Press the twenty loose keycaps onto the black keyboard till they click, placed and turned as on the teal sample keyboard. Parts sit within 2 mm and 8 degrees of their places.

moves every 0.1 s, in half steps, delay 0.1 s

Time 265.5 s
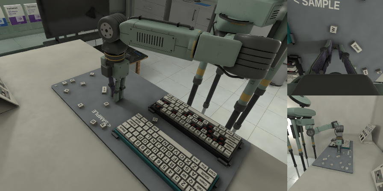C538 R482599377500600500424500565016e565537341

hold
R504478497500502500500e505484503
R510458494500508500500e514474503
R531454485500520500500
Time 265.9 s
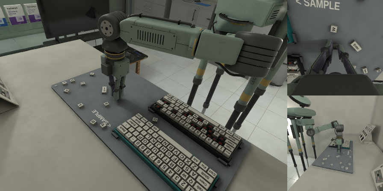C538 R483595376500600500425500567015e566534341

R554464473500534500500
R578478458500550500500
R595490452500560500500e600520476
R601498449500566500500e608520482
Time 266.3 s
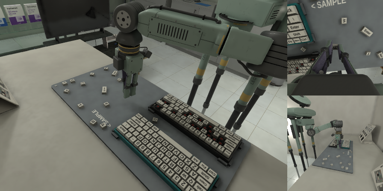C538 R499589369499600500452500588015e583535337

R605500446501568498500
R604502448499566497500
R604502448499566497500
R601502449501566498500e611524514
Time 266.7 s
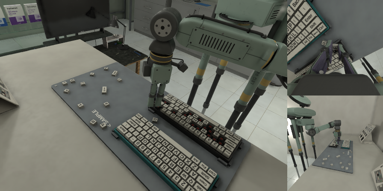C538 R524589356499600500507500600015e608543335

R601502449501566498500e615504527
R605504446499568497500e612498537
R601504449499566497500e604496544
R589504455501558498500e587504541
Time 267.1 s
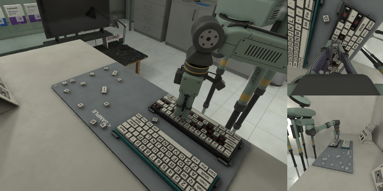C538 R544590346500600500549500587015e633544343

R572502464500548500500e570504539
R555502471500536500500e551488535
R537502482499524497500e533490523
R516500491499512497500e511494509
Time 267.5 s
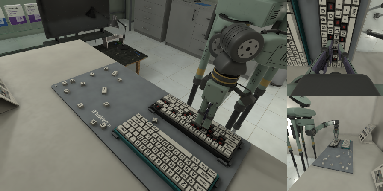C538 R556590340500600500571500571015e645543350

R504500497500504500500
hold
R500500500
hold
hold
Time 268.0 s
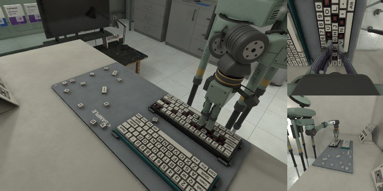C538 R557590339500600500572500569015e646543351

R500506500
R497512501
R497514501
R500512500
hold
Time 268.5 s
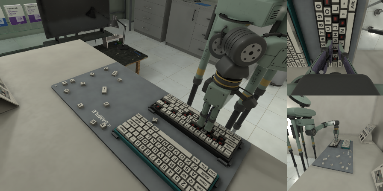C538 R557593339500600500572500569015e645545350

R500504500500500500505
hold
hold
hold
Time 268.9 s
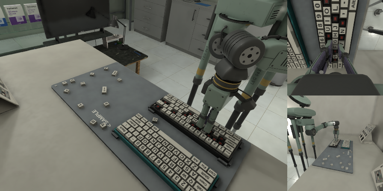C538 R557593339500600500572500569021e646545350

hold
R501494498
R501490498500500500479
hold
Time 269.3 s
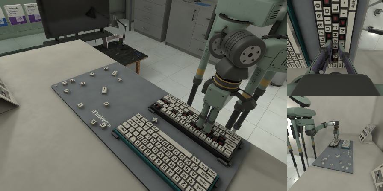C538 R557592339500600500572500569021e646545350

R500498500
hold
hold
hold
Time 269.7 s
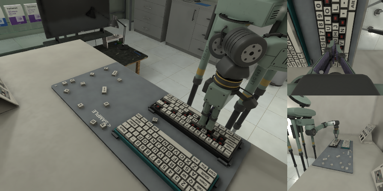C538 R557592339500600500572500569000e645545350

R500502500
R500510500
R500518500
R500520500
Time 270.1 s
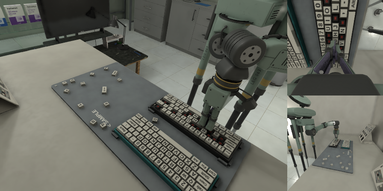C538 R557594339500600500572500569000e646546350

R502520501
R500526500
R500528500
hold
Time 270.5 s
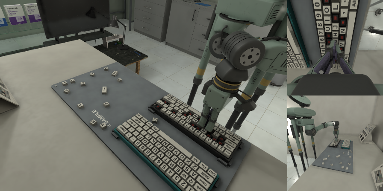C538 R557594339499600500572501569000e646546350

R500528500
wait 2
R500508500e499490502
R496488500501500498520e496484500
R476480503501498498500e475482486
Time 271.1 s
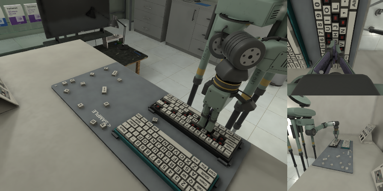C538 R557594339500600500572500569000e645545350

R450480504500496500500e451480473
R417490505500494500500e424476460
R394498505500492500500e400478454
R377500507500492500500e381478455
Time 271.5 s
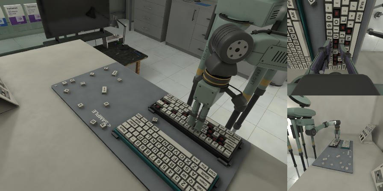C538 R543591340500600500570500572026e630540342

R374500508498492499500
R372500509499492502500
R370500508499492502500
R371502506499490502500e374492492
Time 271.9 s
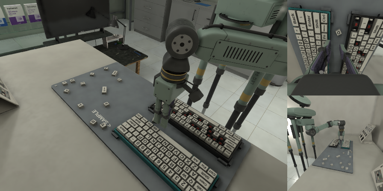C538 R516591342501600501565499576026e602538336

R368502507499490502500e373492503
R370502508499490502500e375500511
R375504506499492502500e380506518
R387504506498492504500e391506524
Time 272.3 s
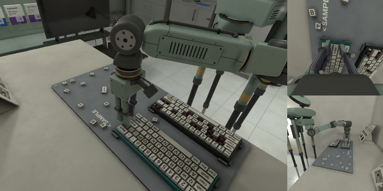C538 R484591343501600501559498581026e573538338

R406504505498494504500e413508525
R432502503499496502500e437506522
R453502502499496502500
R478502499
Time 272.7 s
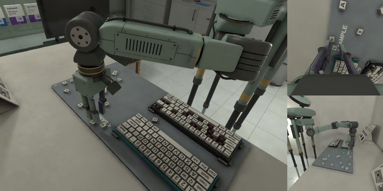C538 R468592345501600501556499583026e558539343

hold
hold
hold
hold
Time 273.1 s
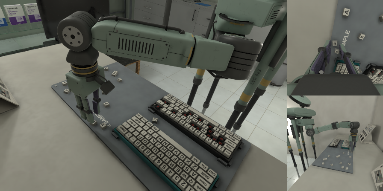C538 R467592345500600500556500583026e557539343

R501516498
R499530497
R499532497500498500500
R500524500
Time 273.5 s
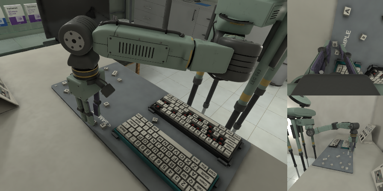C538 R467596344500600500555500583026e557542343

R502516501
R500510500
hold
hold
